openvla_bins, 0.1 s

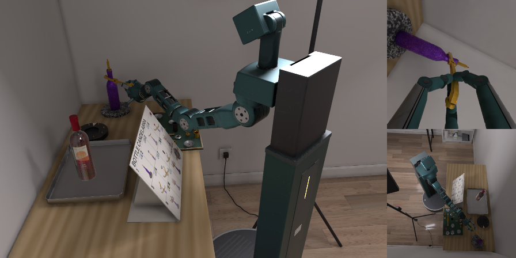R -358 -230 1697, -70 -40 59, 7 -86 -50, 2, tips 0 -5 150, 10 6 151, -9 5 151. Base. Camera 901, -2 -85 -52

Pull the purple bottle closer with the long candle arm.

122 133 127 126 129 129 40 128 128 128 128 128 128 128 128 128 128 128 128
